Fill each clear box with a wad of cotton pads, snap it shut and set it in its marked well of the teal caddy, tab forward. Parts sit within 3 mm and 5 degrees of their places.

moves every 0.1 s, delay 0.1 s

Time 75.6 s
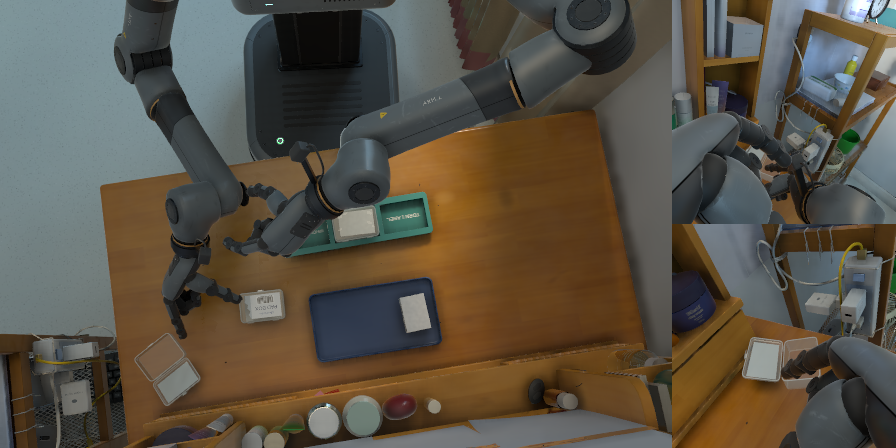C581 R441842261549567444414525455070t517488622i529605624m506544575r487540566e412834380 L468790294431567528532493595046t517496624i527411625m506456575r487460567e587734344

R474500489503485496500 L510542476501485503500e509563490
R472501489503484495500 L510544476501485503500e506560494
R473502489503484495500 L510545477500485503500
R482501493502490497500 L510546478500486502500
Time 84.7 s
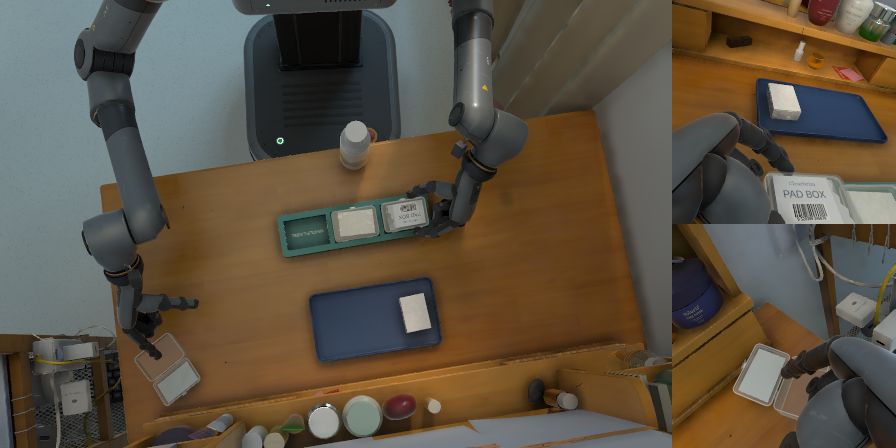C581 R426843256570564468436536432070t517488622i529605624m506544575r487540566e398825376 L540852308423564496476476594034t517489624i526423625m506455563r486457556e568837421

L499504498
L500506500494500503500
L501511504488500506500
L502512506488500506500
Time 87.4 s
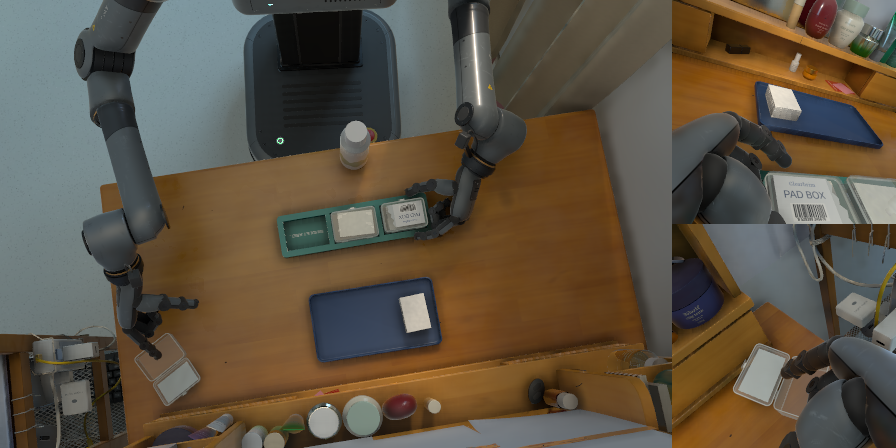C581 R427842256570564468436536432070t517488622i529605624m506544575r487540566e398825376 L541858309418556487477489597046t517496624i527411625m506457575r487460567e565836428

L483481488496501495500
L472486480494502492500e498506483
L465490477493503491500e502505479
L465493477492503491500e497505478
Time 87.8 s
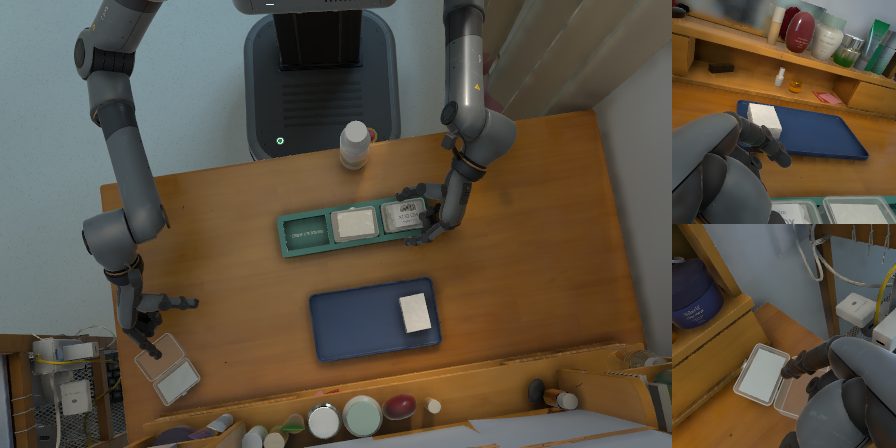C581 R427842256570564468436536432070t517488622i529605624m506544575r487540566e398825376 L534851304422561485479496598046t517496624i527411625m506456575r487460567e564837423

L471499481493502492500e492505482
L479506487495502494500e497503488
L489508493e505500494
L497507498e508498499
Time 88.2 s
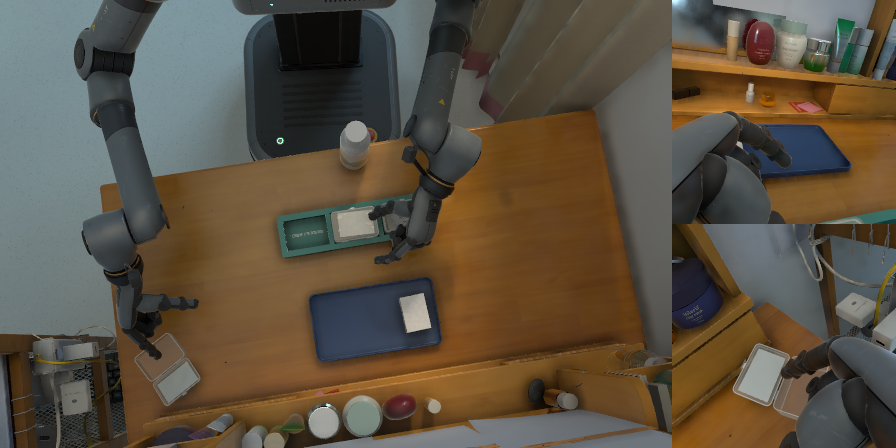C581 R426843256570564468436536432070t517488622i529605624m506544575r487540566e398825376 L521851296429568482483508598046t517496624i527411625m506456575r487460567e563839415

Le506499501
hold
L499501500
L497501499
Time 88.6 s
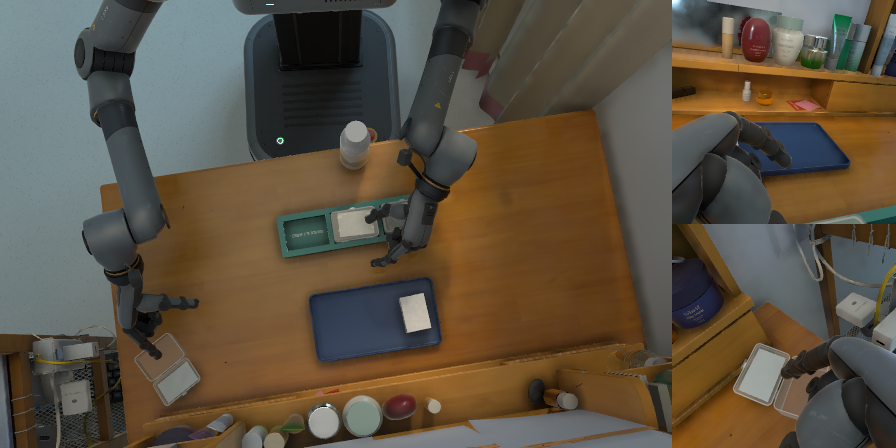C581 R427842256570564468436536432070t517488622i529605624m506544575r487540566e398825376 L520852295429568482483509598045t518496624i527411625m506456575r487460567e565839415

hold
Lt499500499
hold
Lt498500499
L500500500t498500500
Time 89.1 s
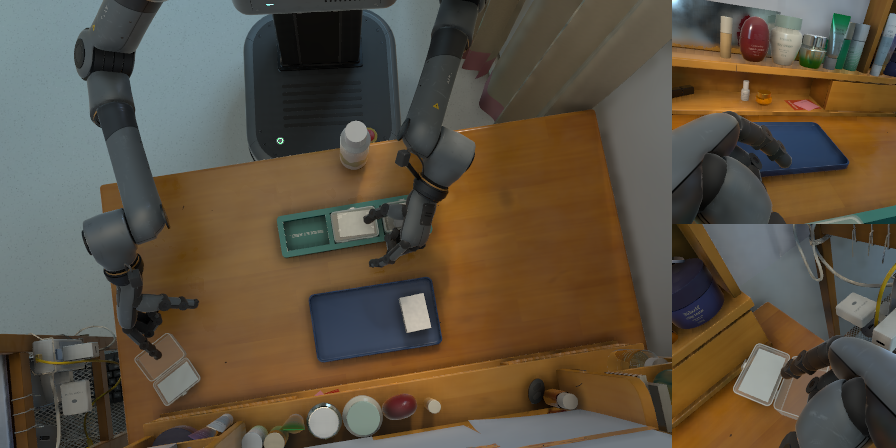C581 R427842256570564468436536432070t517488622i529605624m506544575r487540566e398825376 L520852295429568482483509598046t518496623i527411625m506456575r487460567e565839415

L499500500
L497501500
hold
hold
hold
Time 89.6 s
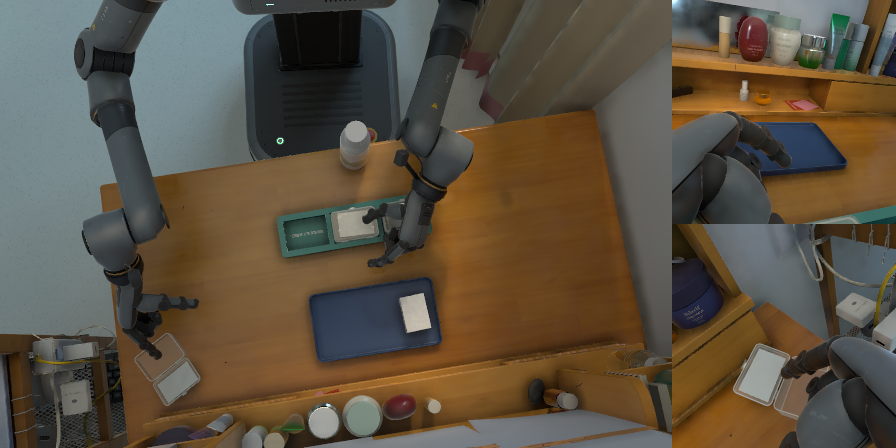C581 R427842256570564468436536432070t517488622i529605624m506544575r487540566e398825376 L519852295429568482483509598045t517496623i527411625m506456575r487460567e564839415

L500498500
L502496500
L513496500
L522498502t501500500
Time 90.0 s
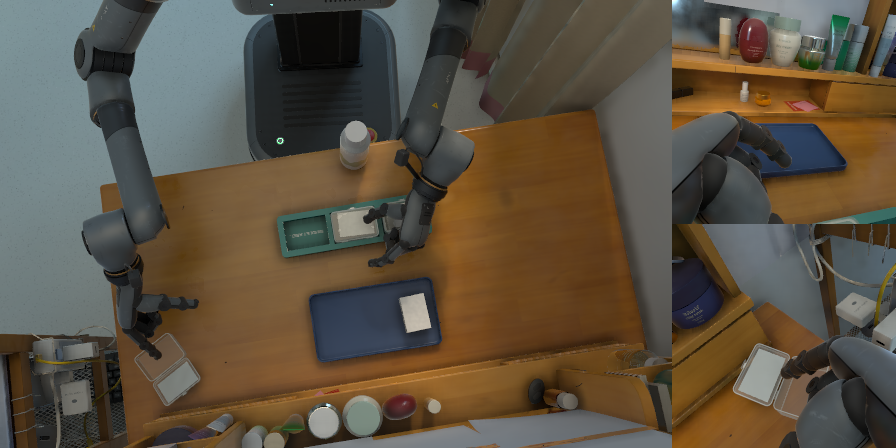C581 R426843256570564468436536432070t517488622i529605624m506544575r487540566e398825376 L519852295429568482483509598045t516496623i527411625m506456575r487460567e564839414

L517502502
L507505501
L500505500
L497502499
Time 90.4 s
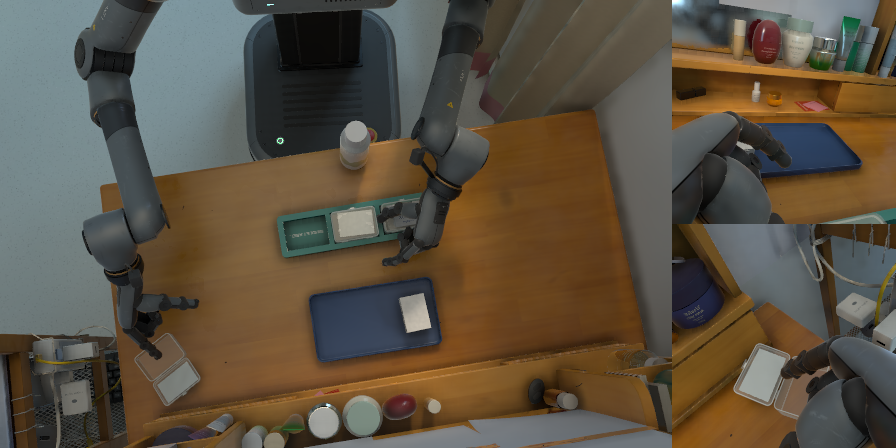C581 R427842256570564468436536432070t517488622i529605624m506544575r487540566e398825376 L526853296429568482483509598045t517496623i527411625m506456575r487460567e569838416

L496500499
L497499500
L497500500
hold
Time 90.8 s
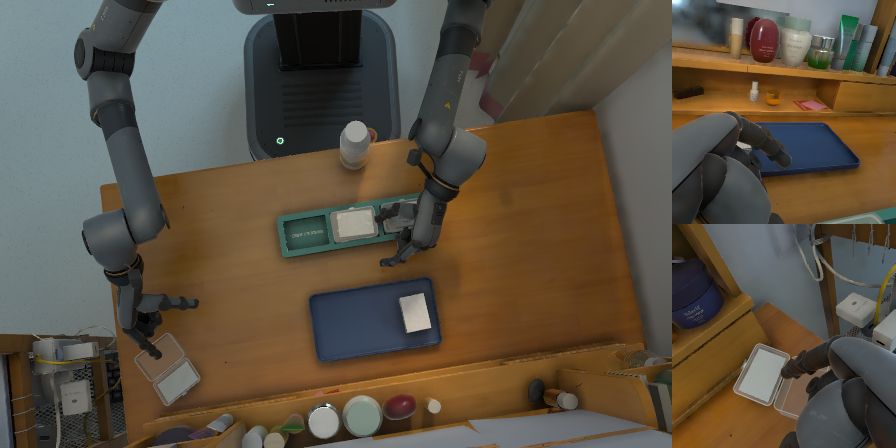C581 R427842256570564468436536432070t517488622i529605624m506544575r487540566e398825376 L525853295429568482483509598046t516496623i527411625m506456575r487460567e568838415

Lt501500501
hold
R499501501t500502501i499494501 L499500500
R495506504t500507501i499488501 L499495500
R490510508t500512501i499486500 L499487500
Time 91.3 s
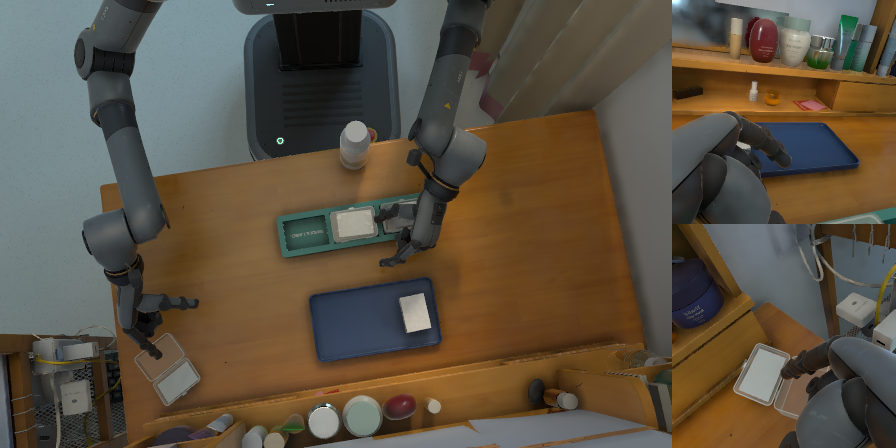C581 R427843256570564468436536432069t517488622i529603624m506544575r487540566e398825377 L524853295429568482484509598045t517496624i527411625m506456575r487460567e568838415

R492507506501500499500t500513501i500495500 L500474500
Ri500496500 L500468501
R500500500500500500500i500498500 L501479500
Rt500495499i500496500 L501493500
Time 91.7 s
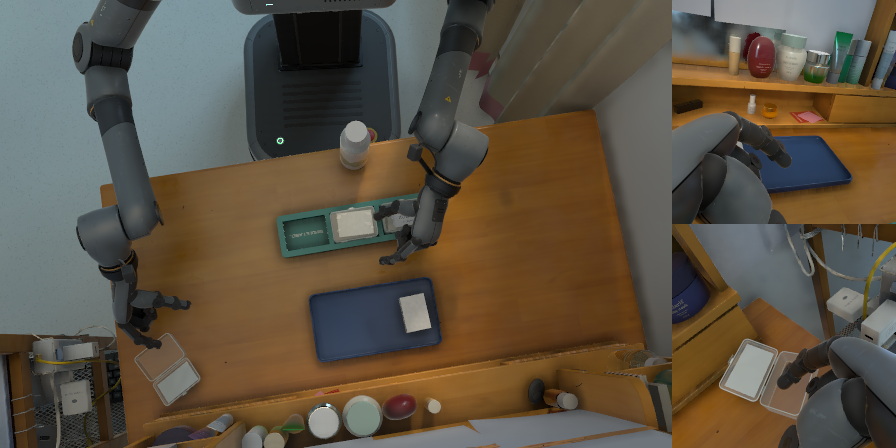C581 R424845258571563468436537433048t517503625i528591625m506544575r487540566e398825379 L524843295429568482483509598046t517496624i527411625m506456575r487460567e568838413

Rt500506500i499488500m500500498r500500499
Rt500501500i500498500m500500501r500500501
R501501500t500509500i500494500m500500499r500500499 L500500500
R505509498t500498499i501507500m500500501r500500501
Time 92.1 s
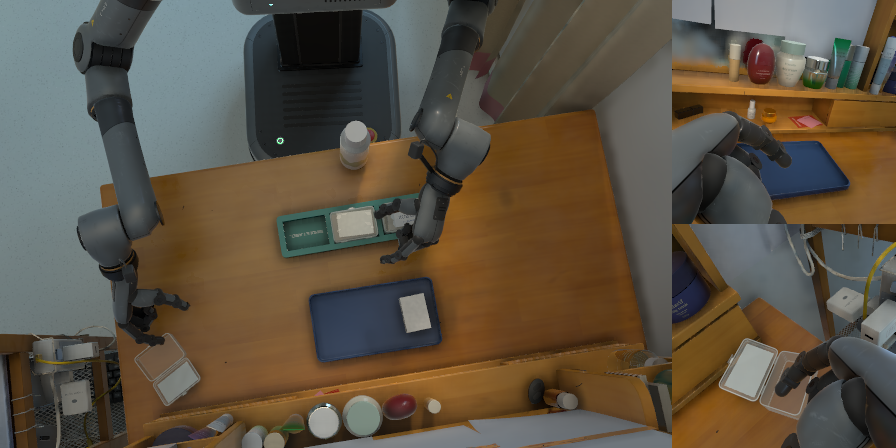C581 R424845258570563468436537433042t517505624i527582625m506544574r487540566e398825379 L524841295429568482483509598046t517496624i527411625m506456575r487460567e569838413

R507517497
R506521498
R503520499
R501516500
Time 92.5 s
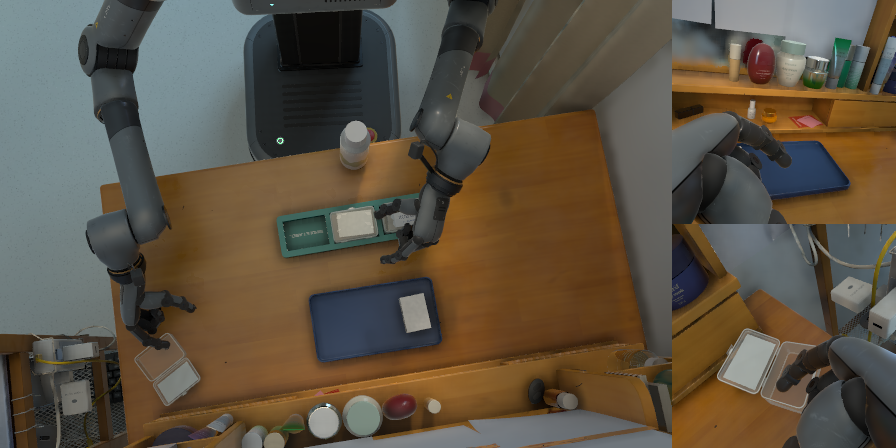C581 R426852257570563468436537432046t517504623i527589625m506544575r487540567e400827379 L524841295429568482483509598046t517496624i527411625m506456575r487460567e569838413

R501511501
R504506507
R508501514e498502513
R509499518
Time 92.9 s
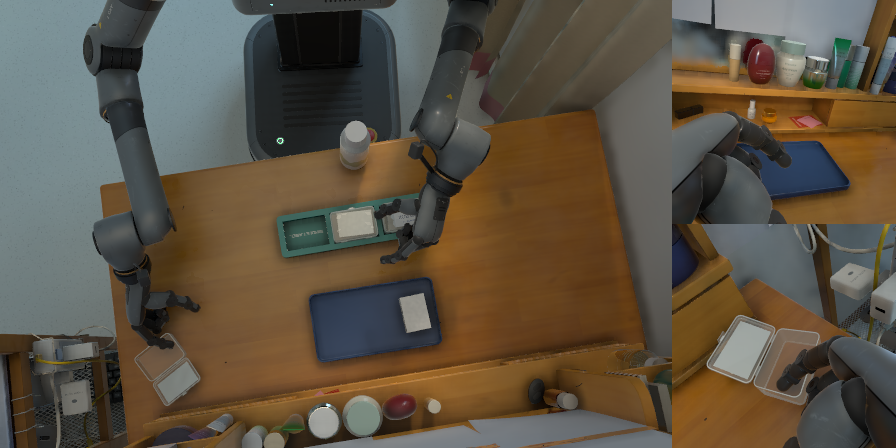C581 R427857258570563468436537432047t517503623i527589625m506544575r487540567e401828381 L524841295429568482483509598046t517496624i527411625m506456575r487460567e569838413

R509499519
R511500520
R512500521
R513500522
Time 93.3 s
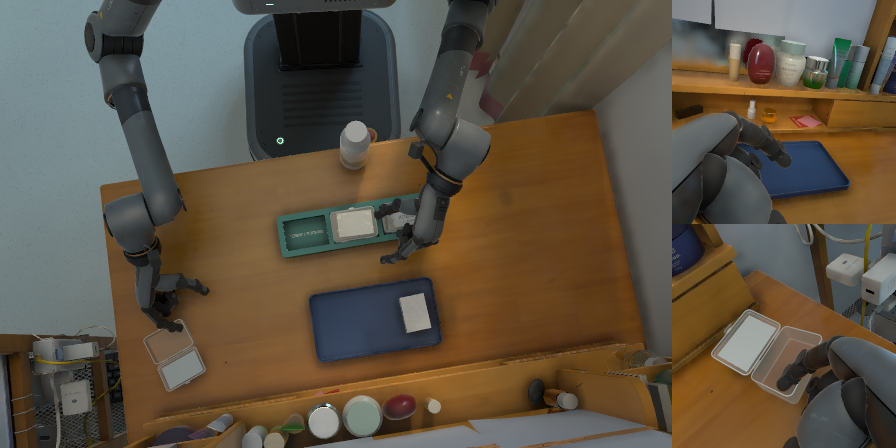C581 R431857265570564468436537433047t517503623i527589625m506544575r487540567e401830388 L524841295429568482483509598046t517496624i527411625m506456575r487460567e569838413

R514500523
R513500522
R512500521
R512500520
